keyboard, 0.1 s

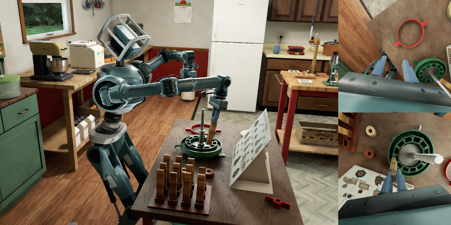R 243 571 1483, -16 99 -7, -33 1 94, 11. L 128 517 1894, 1 100 0, 59 -1 -81, 44. Base. Camera 799, 1 34 94, 100 -2 0

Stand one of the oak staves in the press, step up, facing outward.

R> a1 f1 x11
